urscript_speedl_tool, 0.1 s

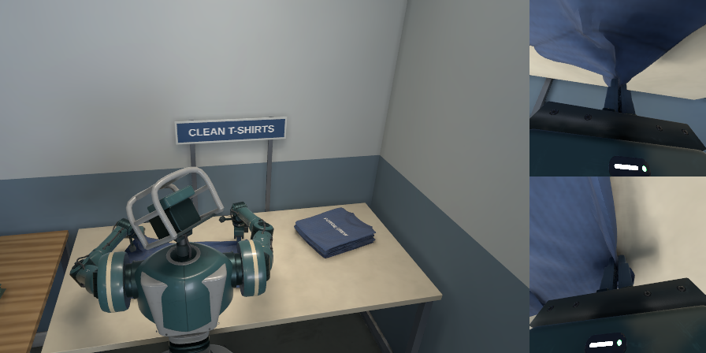R -86 1230 1641, -1 100 6, -5 -6 100, 4. L -575 1183 1607, -5 74 67, -100 0 -7, 2. Base. Camera 2045, 2 46 89, 100 -3 0

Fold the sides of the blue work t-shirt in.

speedl(in_tool([0.000, 0.000, 0.000, 0.00, 0.00, 0.00]), a=5) # right
rq_move(251) # right
speedl(in_tool([0.000, 0.000, 0.000, 0.00, 0.00, 0.00]), a=5) # left
rq_move(253) # left
set_base([0.000, 0.000, 0.00])
